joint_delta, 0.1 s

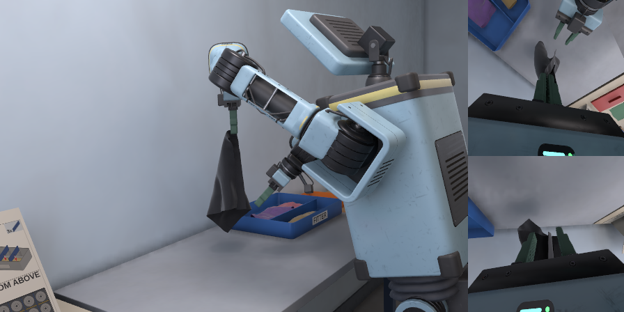R joints 105 16 -102 126 -140 80 -85, 408 35 181, 63 27 -73, -39 92 0, 40. L joints 137 10 -105 69 -56 94 -90, 495 38 398, 0 0 -100, -56 83 0, 3. Torso joints 495. Base. Camera -451 1272 534, 60 -78 -14, -79 -60 -5

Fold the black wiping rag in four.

R499495500476503486487497 L500500500499500500499503 B500500500
